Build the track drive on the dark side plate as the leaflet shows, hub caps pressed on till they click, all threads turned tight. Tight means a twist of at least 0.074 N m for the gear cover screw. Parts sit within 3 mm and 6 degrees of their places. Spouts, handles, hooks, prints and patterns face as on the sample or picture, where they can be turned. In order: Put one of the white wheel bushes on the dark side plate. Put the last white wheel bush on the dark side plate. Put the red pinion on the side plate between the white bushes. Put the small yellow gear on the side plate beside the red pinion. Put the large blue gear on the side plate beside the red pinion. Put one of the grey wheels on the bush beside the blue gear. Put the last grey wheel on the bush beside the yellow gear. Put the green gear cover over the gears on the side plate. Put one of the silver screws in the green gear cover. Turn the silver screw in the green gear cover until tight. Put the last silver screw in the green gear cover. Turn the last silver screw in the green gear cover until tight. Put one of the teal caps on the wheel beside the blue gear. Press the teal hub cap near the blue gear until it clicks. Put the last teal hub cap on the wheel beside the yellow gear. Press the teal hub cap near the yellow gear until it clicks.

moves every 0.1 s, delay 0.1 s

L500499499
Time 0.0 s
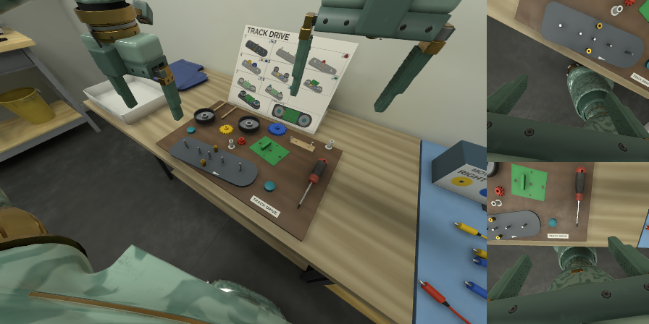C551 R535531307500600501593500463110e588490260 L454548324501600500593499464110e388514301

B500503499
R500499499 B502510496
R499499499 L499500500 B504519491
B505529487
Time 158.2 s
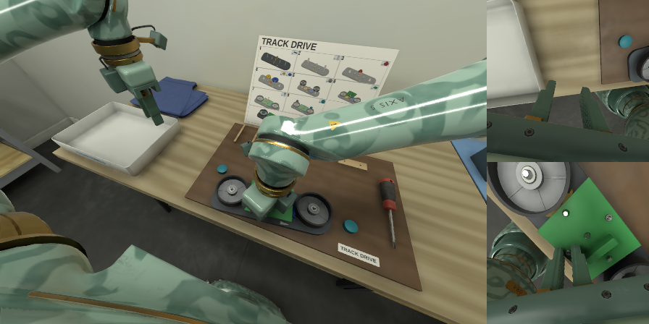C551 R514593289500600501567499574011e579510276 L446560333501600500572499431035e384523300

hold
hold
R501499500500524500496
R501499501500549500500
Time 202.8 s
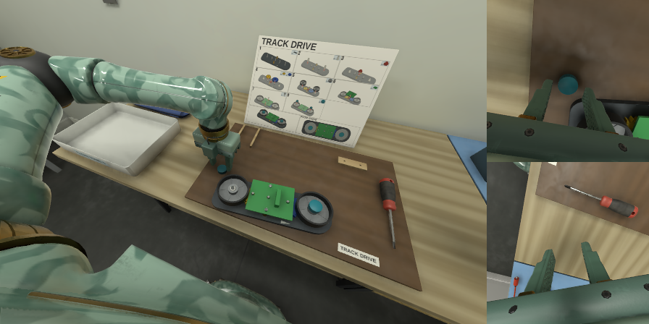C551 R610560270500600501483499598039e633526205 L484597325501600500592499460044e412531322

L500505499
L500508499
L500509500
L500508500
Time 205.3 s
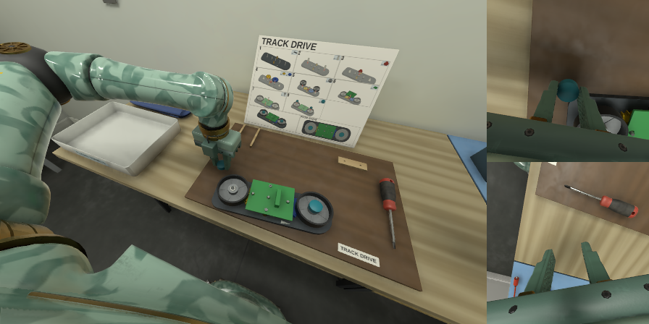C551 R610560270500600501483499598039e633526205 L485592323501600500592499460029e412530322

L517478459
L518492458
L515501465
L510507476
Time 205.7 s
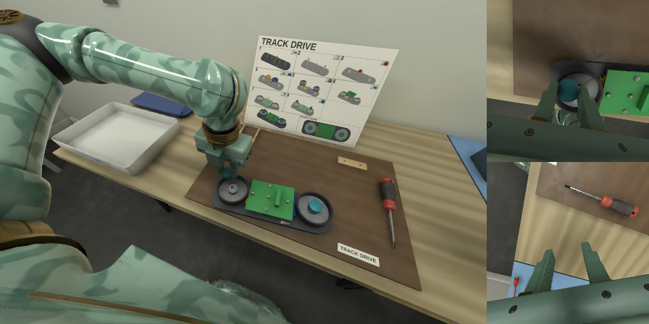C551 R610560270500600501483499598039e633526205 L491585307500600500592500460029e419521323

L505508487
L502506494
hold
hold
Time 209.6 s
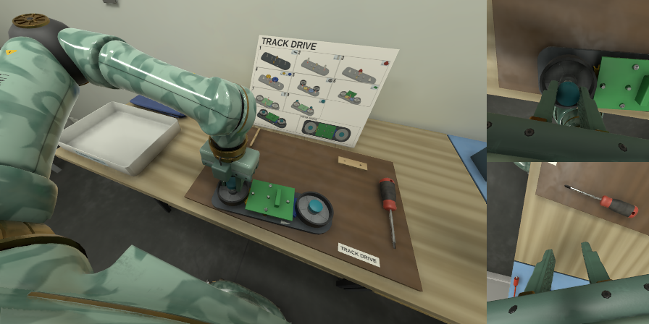C551 R610560270500600501483499598039e633526205 L494589302500600499592500460029e425522325

L500507500
L499505499
L499505499500500500511
L500503500
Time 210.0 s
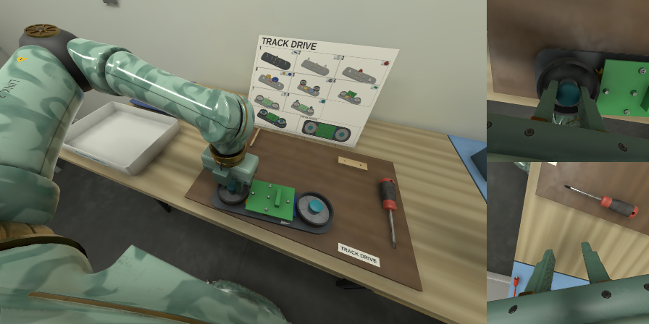C551 R610560270500600501483499598039e633526205 L493593302501600499592499460029e425525325

L500501500
hold
L500498499
L500492500
L500486500
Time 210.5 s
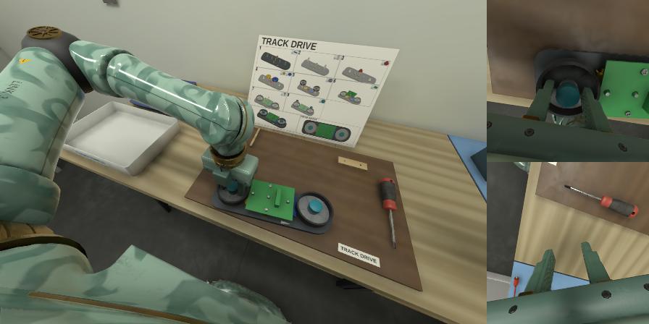C551 R610560270500600501483499598039e633526205 L494593302500600499592499460040e425526326

L500489500
hold
hold
L499499499500500500460
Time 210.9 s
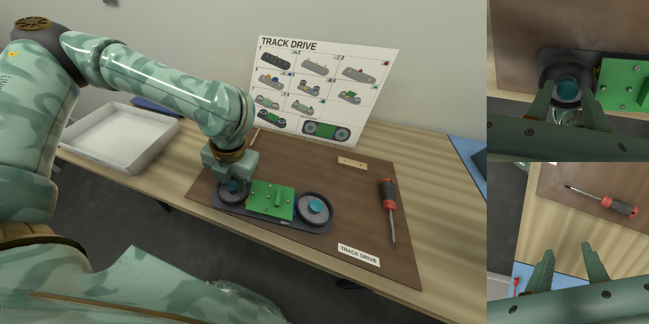C551 R610560270500600501483499598039e633526205 L494589303501600499592499460040e425523325

L499499499
hold
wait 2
L500502500
L500504500
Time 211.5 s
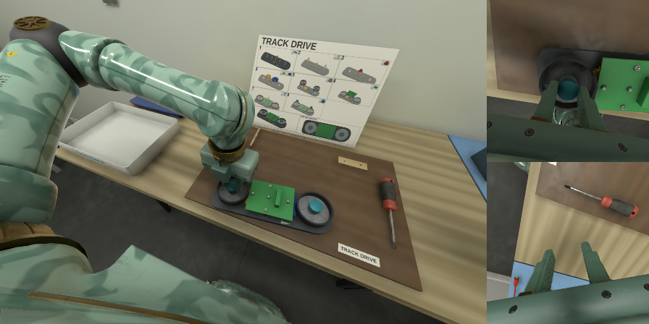C551 R610560270500600501483499598039e633526205 L493589302501600499592499460029e425523325

L500507500
L500512500
L500516500
L499517499
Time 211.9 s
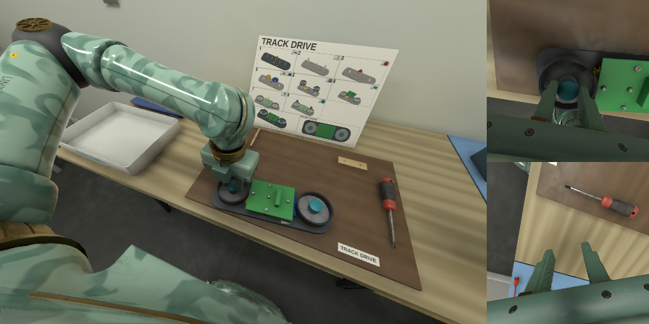C551 R610560270500600501483499598039e633526205 L494590303501600499592499460029e425524326

L499515499
L499511499
L499503499
L499496499
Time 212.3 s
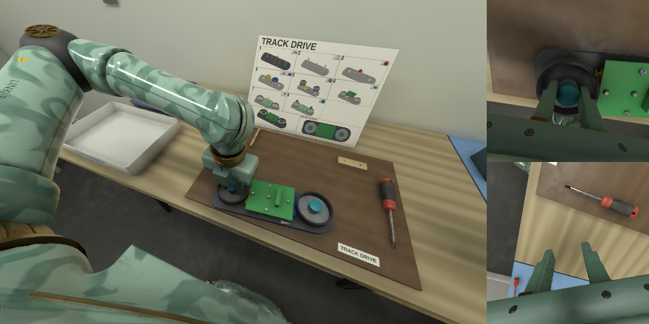C551 R610560270500600501483499598039e633526205 L494593303501600499592499460029e425525326

L500491499
L500488499500500500511
L500492500
hold
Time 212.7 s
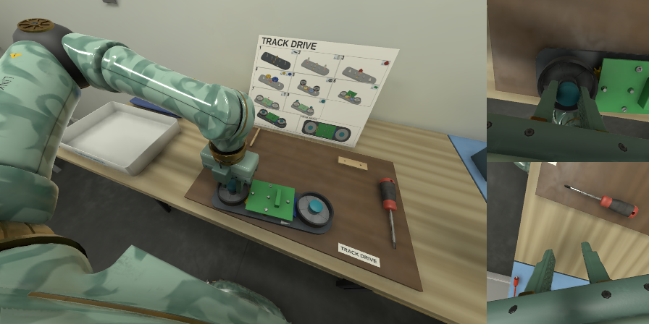C551 R610560270500600501483499598039e633526205 L494590302501600499592499460029e425523325

hold
hold
L500505499
L500510499
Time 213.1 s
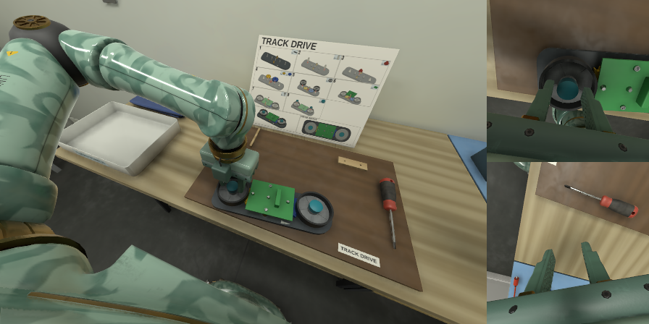C551 R610560270500600501483499598039e633526205 L494589303500600499592499460040e425523325

L499510500
L499507500
hold
hold
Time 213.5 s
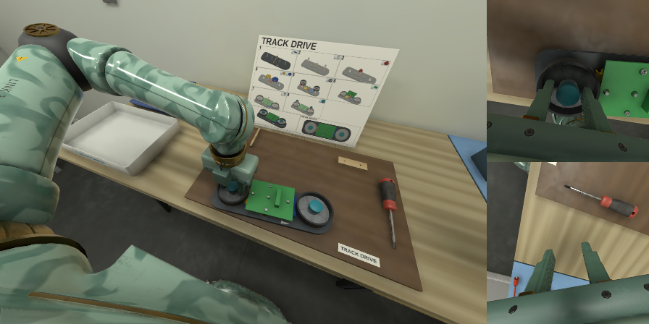C551 R610560270500600501483499598039e633526205 L493593303500600499592499460040e425525325

hold
L500499500500500500460
hold
hold
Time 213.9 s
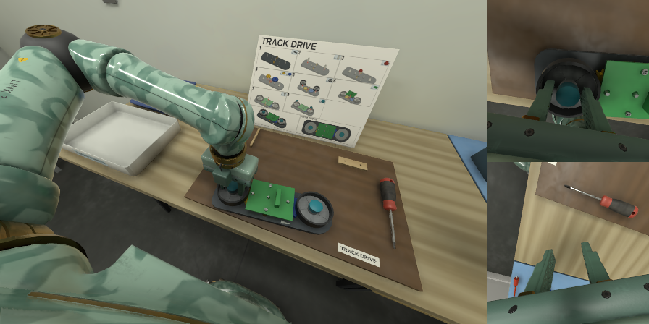C551 R610560270500600501483499598039e633526205 L493593303500600499592499460029e425525325

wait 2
L500498500
hold
L500498500
hold
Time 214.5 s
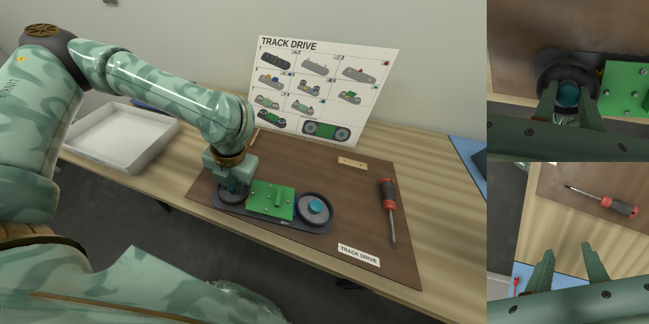C551 R610560270500600501483499598039e633526205 L494593303500600498592499460029e425525325

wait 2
L500498500
L500497500
L500497500
hold
